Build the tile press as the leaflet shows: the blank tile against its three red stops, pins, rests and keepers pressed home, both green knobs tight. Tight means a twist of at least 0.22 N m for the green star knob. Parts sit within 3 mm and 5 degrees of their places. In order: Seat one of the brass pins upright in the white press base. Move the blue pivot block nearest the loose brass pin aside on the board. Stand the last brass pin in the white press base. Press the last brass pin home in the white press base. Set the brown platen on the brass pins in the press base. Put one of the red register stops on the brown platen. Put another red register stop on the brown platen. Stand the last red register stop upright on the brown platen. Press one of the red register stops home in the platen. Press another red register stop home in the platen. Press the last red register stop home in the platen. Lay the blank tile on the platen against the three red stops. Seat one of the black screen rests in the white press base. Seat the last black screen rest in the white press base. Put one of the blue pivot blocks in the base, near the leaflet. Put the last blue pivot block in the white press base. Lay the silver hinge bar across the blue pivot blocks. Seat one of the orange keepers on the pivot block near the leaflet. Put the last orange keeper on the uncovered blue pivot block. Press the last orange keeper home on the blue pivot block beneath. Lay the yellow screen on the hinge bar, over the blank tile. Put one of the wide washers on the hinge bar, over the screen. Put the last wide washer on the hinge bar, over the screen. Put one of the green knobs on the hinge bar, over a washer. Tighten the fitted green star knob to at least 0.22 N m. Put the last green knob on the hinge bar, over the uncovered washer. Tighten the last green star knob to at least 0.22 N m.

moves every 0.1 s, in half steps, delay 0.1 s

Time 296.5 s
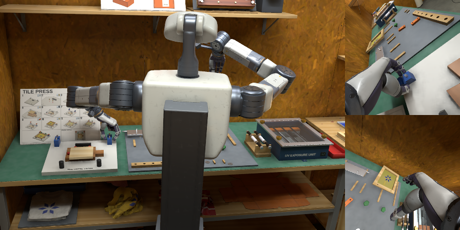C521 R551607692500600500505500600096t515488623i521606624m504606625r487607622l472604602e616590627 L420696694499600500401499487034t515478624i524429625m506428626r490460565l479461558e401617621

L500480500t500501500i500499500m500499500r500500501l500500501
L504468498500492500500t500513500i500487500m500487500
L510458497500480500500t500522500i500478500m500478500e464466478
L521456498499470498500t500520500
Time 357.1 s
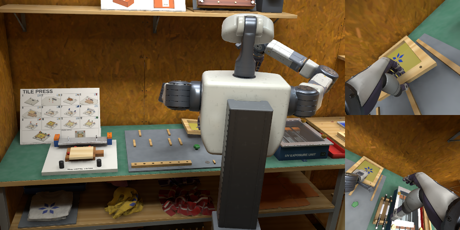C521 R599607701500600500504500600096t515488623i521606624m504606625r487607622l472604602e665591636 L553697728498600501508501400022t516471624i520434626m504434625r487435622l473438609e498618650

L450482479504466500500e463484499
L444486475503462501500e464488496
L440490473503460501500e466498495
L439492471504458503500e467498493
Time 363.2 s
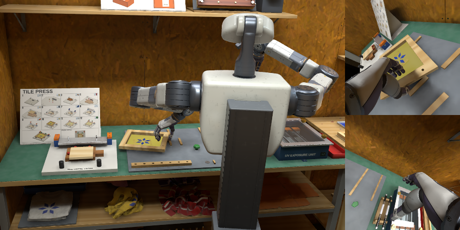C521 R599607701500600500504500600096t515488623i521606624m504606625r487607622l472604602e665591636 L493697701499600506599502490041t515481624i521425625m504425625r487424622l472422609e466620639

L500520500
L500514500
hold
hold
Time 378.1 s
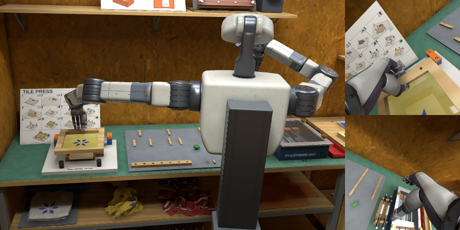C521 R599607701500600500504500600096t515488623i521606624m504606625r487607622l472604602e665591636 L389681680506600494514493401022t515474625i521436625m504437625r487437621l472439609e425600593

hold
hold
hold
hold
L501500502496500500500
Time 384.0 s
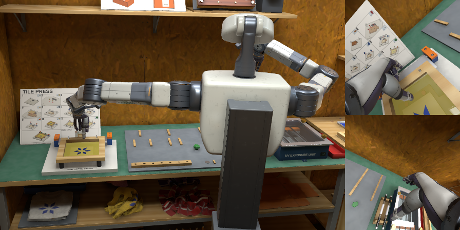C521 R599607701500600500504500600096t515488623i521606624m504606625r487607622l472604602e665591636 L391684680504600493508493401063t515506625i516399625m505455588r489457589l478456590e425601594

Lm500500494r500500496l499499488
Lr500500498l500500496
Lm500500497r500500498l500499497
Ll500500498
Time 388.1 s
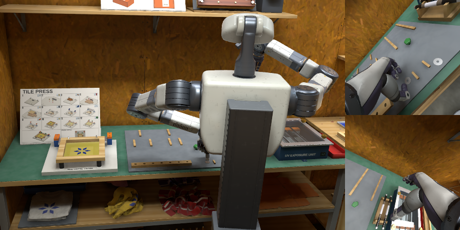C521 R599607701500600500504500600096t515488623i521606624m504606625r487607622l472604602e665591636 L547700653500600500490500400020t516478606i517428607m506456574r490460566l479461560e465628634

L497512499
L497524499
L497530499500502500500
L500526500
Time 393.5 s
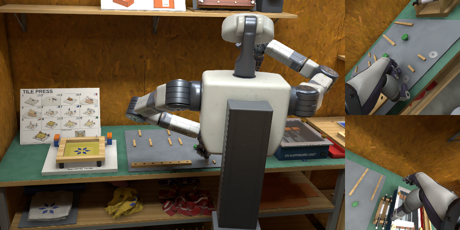C521 R599607701500600500504500600096t515488623i521606624m504606625r487607622l472604602e665591636 L546704648500600500490500400020t517478606i517429608m506457574r490460566l478461560e464632632

L500520500
L502514499
hold
hold
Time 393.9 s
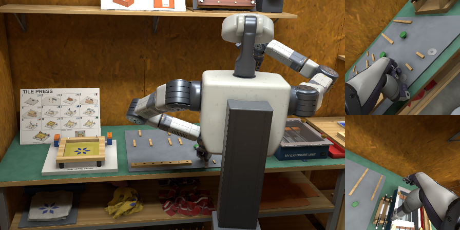C521 R599607701500600500504500600096t515488623i521606624m504606625r487607622l472604602e665591636 L547708648500600500490500400020t517478606i517429608m506457574r490460566l478461560e464634631

Lt501496500i501505500
hold
Lt500496500
Li500505500
Lt500498500i500505500
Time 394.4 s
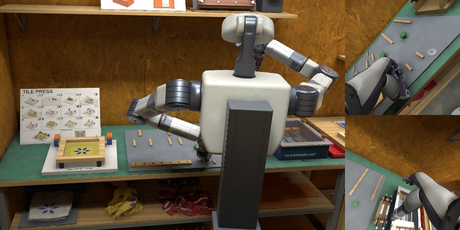C521 R599607701500600500504500600096t515488623i521606624m504606625r487607622l472604602e665591636 L547708648500600500490500400014t517474607i518433607m506457574r490460566l478461560e465634631

Lt500498500
Lt501497500i501505500
Lt500496500i500505500
Lt500499500i500501500
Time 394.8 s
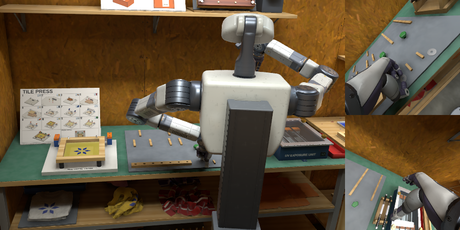C521 R599607701500600500504500600096t515488623i521606624m504606625r487607622l472604602e665591636 L547708648500600500490500400009t517471607i518438608m506457574r490460566l478461560e465634631

Lt500498498i500502498m500500499r500500499l500500499
Lt500495497i501505497m500500497r500500497l501500497
Lt500494496i501507496
Lt500494497m500500497r500500497
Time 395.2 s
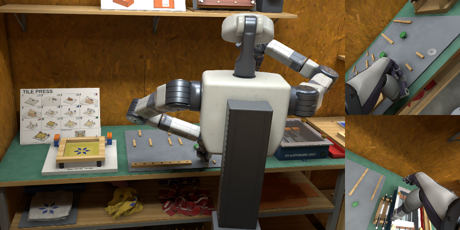C521 R599607701500600500504500600096t515488623i521606624m504606625r487607622l472604602e665591636 L547708648500600500490500400008t517471607i518438608m506457572r490460564l479461558e465634631

Lm500500497r500500497l501500498
Lm500500497r500500497l500500498
Lm500500497r500500497l500500498
Lm500500497r500500497l500500498
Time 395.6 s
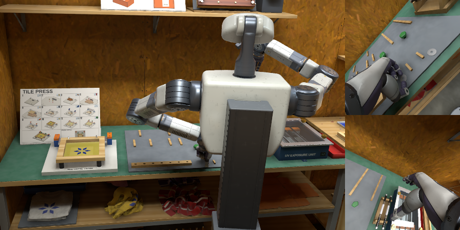C521 R599607701500600500504500600096t515488623i521606624m504606625r487607622l472604602e665591636 L547707648500600500490500400008t517470607i518438608m506457569r490460561l479461555e465634631

hold
L498494501m500500497r500499497l500499498
L498484501e497486508
L481472503500496500500
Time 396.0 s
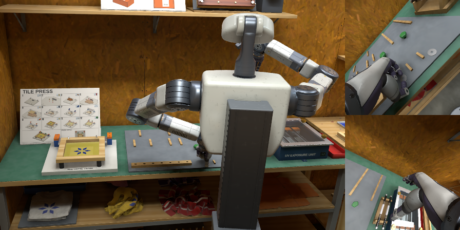C521 R599607701500600500504500600096t515488623i521606624m504606625r487607622l472604602e665591636 L547707648500600500490500400008t517470607i518438608m507456565r491460558l479460553e464634631

L454464506500488500500m500499498r499499499l500499499
L421462513500478500500
L397462516500472500500e422456460
L386466515500470500500r500499499l500499499e417450451
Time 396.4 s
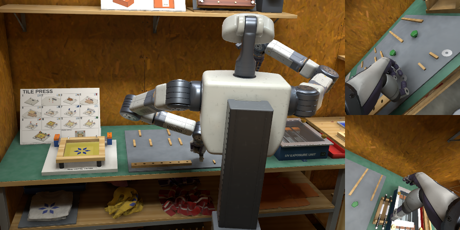C521 R600607701500600500504500600096t515488623i521606624m504606625r487607622l472604602e665591636 L536700650500600500500500400008t517470607i518438608m507456563r490459557l478459552e458629629

L382468517500470500500e420448443
L383472519500470500500e426450437
L381476520500468500500e430450433
L381480518500468500500e439452431
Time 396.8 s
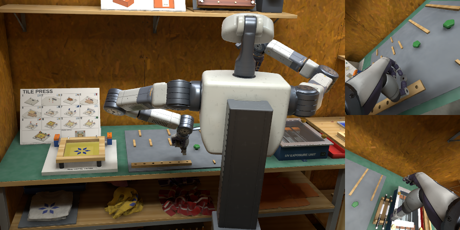C521 R599607701500600500504500600096t515488623i521606624m504606625r487607622l472604602e665591636 L514694654501600500520500402008t517470607i518438608m507455563r490458556l478458551e442619618

L380482516498468501500
L379482519499470503500
L381484518501470502500
L381486518500470500500
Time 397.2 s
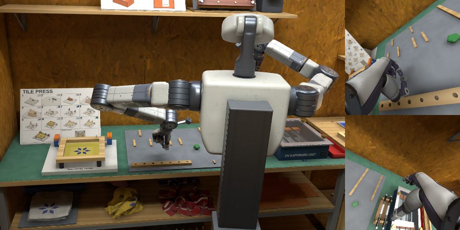C521 R599607701500600500504500600096t515488623i521606624m504606625r487607622l472604602e665591636 L490690657500600500540500408008t517470607i518438608m507455563r490458556l478458551e431610605

L381488518500468500500
L379488519500468500500
L379488519501470502500
L379488519501470502500
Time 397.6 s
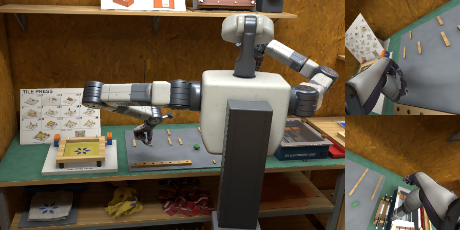C521 R599607701500600500504500600096t515488623i521606624m504606625r487607622l472604602e665591636 L467688660501600500559499419008t517470607i518438608m507455563r490458556l478458551e425604592

L381490518500470500500
L381492518500468500500
L379492519500468500500
L379492519501470502500
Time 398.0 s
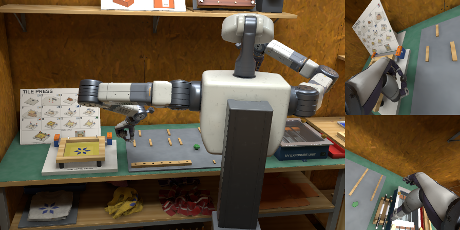C521 R599607701500600500504500600096t515488623i521606624m504606625r487607622l472604602e665591636 L444686664501600500574500433008t517470607i518438608m507455563r490458556l478458551e423600584

L377492520501470502500
L379494519500468500500
L381494518500468500500
L381496518500470500500
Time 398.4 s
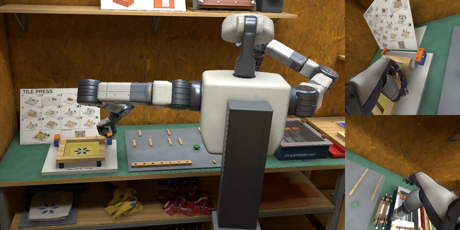C521 R599607701500600500504500600096t515488623i521606624m504606625r487607622l472604602e665591636 L420685668501600500586499450008t517470607i518438608m507455563r490458556l478458551e422599583

L381496518501470502500e502502526
L381496518501468502500
L380494521501468502500
L381498518500470500500
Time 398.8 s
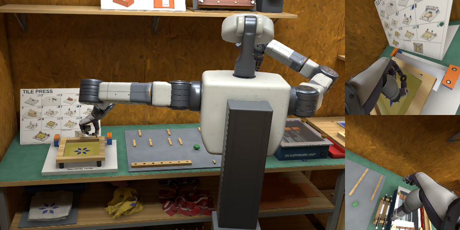C521 R599607701500600500504500600096t515488623i521606624m504606625r487607622l472604602e665591636 L396684671501600501595500469008t517470607i518438608m507455563r490458556l478458551e423599587

L382498517500470500500
L397500516500474500500
L421500513499480503500
L450500508499488503500
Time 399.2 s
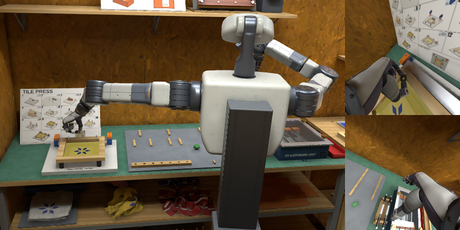C521 R599607701500600500504500600096t515488623i521606624m504606625r487607622l472604602e665591636 L375684675501600501599499487008t517470607i518438608m507455563r490458556l478458551e427603597

L477500503501494502500
hold
hold
hold
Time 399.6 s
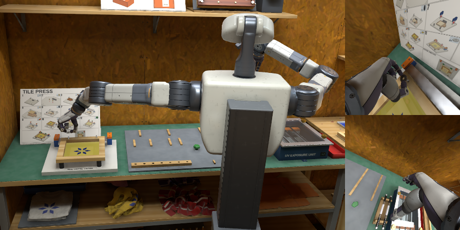C521 R599607701500600500504500600096t515488623i521606624m504606625r487607622l472604602e665591636 L371684675501600501600499491008t517470607i518438608m507455563r490458556l478458551e429605602

hold
L500500500
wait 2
L500514500
L499528498501500502500
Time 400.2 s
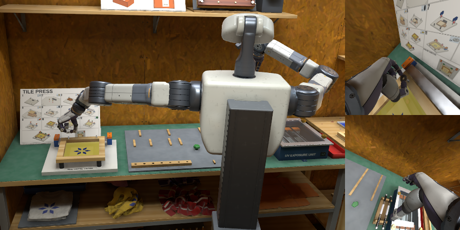C521 R599607701500600500504500600096t515488623i521606624m504606625r487607622l472604602e665591636 L371684675500600501600500491008t517470607i518438608m507455563r490458556l478458551e429605602

L499536498
L497528499
L500516500
hold
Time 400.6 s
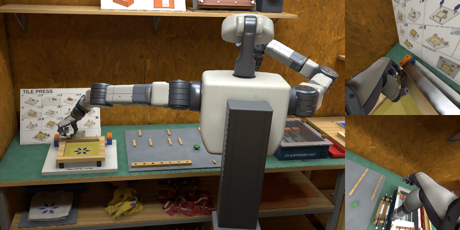C521 R599607701500600500504500600096t515488623i521606624m504606625r487607622l472604602e665591636 L370690675500600501600500491008t517470607i518438608m507455563r490458556l478458551e430608603

L500500500
hold
hold
L500508500
L500514500t500496498i501506498r500499500
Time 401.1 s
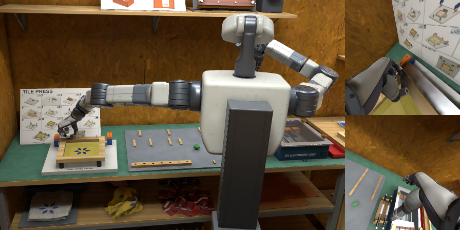C521 R599607701500600500504500600096t515488623i521606624m504606625r487607622l472604602e665591636 L370690675500600501600501491008t517470607i518438608m507455563r490458556l478458551e430608604

Lt500499499i500502499
Lt500501500i500499500r500501500
L500498500t500504500i500497500r500501500
L500496500t499506502i499494500
